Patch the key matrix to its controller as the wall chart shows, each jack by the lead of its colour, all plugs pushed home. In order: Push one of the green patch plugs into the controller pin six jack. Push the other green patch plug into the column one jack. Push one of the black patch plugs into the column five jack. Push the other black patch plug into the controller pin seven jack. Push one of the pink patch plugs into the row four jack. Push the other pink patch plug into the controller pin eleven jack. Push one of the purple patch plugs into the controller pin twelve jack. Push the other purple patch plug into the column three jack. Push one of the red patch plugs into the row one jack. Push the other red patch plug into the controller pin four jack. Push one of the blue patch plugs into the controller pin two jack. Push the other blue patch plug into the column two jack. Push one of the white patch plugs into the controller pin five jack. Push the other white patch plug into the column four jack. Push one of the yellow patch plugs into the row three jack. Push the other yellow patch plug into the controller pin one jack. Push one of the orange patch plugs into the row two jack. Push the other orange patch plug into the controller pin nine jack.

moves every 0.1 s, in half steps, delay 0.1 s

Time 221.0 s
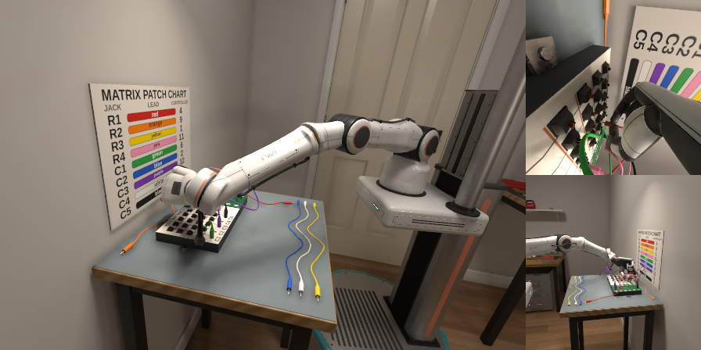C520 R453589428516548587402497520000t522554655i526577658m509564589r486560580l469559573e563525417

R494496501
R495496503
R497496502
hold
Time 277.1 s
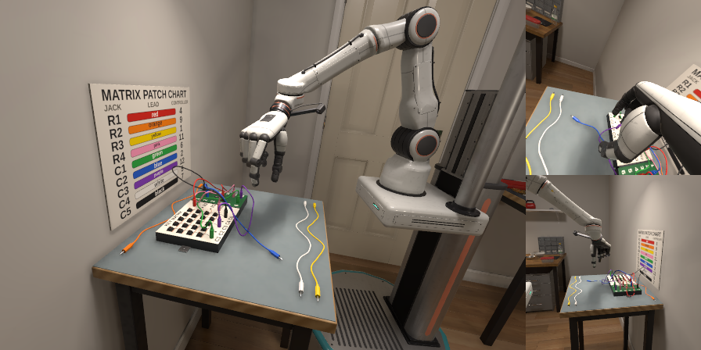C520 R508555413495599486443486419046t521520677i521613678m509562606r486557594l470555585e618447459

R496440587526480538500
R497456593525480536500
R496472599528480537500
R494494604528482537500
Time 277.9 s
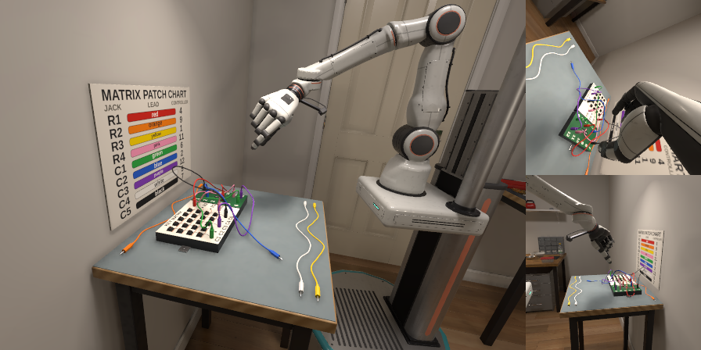C520 R502546455443582510476495403046t521520677i521613678m509562606r486557594l470555585e631445463

R498562542510494510500
R499548519506498503500
R501528506
R503512501
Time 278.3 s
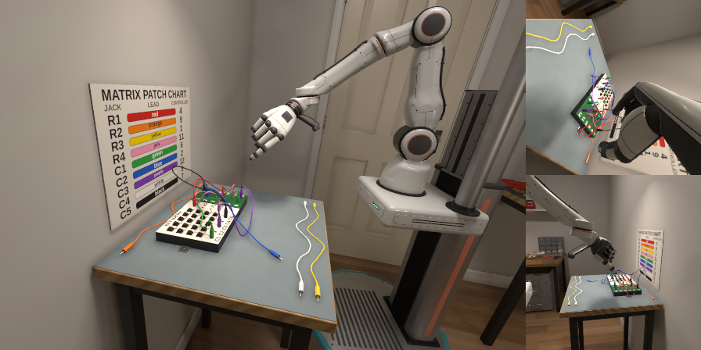C520 R501557463437577512481500402046t521520677i521613678m509562606r486557594l470555585e624446465

hold
R502498499500500500500
R502498499
R502496499
R504488491499502498500
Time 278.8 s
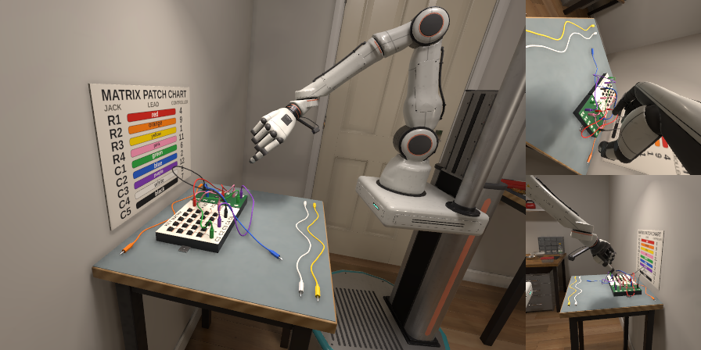C520 R501558463437577513480500402046t521520677i521613678m509562606r486557594l470555585e624446465

R503476477495504496500
R508460457491506489500
R509448438488510482500
R512448422483512478500
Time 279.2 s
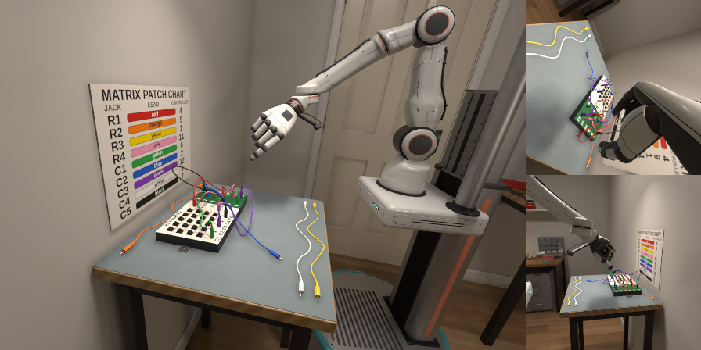C520 R503551454444582511475496403046t521520677i521613678m509562606r486557594l470555585e630445462

R513454413481514474500
R513468408479514471500
R512482406475514468500
R514500405474514466500
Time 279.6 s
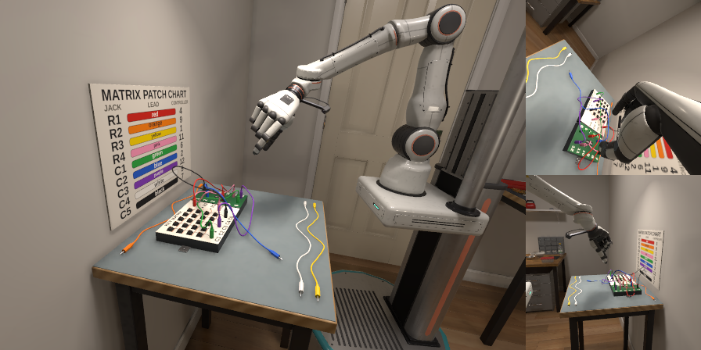C520 R506544436462592505465490407046t521520677i521613678m509562606r486557594l470555585e631445461

R515514407475516464500
R512530411477516463500
R512544415477514463500
R511556421478514464500
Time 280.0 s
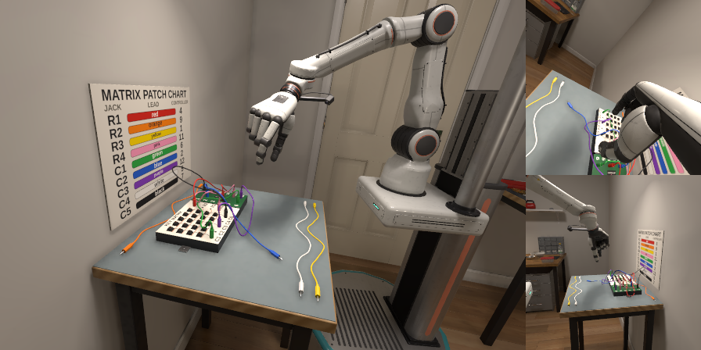C520 R510551413492599490449487415046t521520677i521613678m509562606r486557594l470555585e620447459

R511564425479514466500
R511570430480514468500
R511574434482514469500
R512578439483514470500
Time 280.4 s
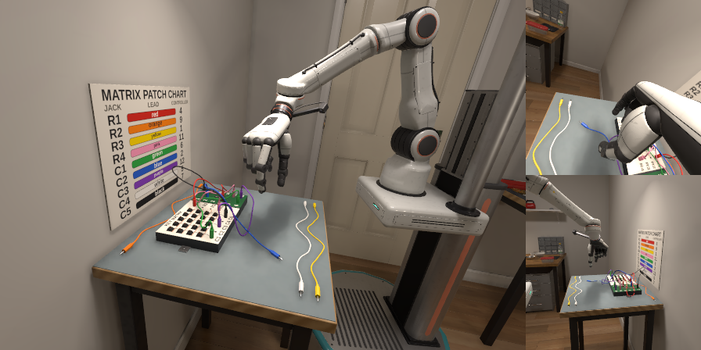C520 R513564398514597478439491421046t521520677i521613678m509562606r486557594l470555585e605452454

R512584443486512471500
R508586449488512475500
R506584458489512481500
R507576471492508486500
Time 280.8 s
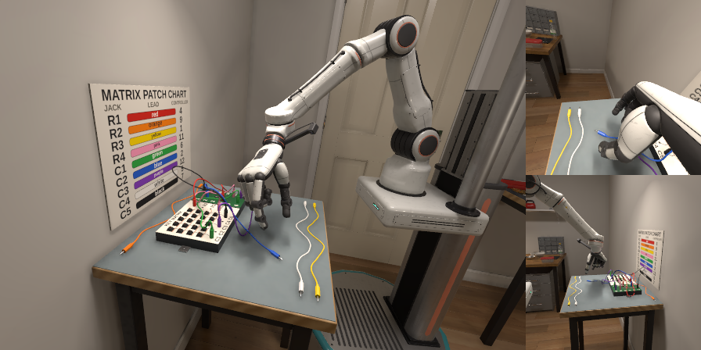C520 R516584383533589468431499428046t521520677i521613678m509562606r486557594l470555585e590461449

R506564485495506491500
R503546496
R501528502
R502510503
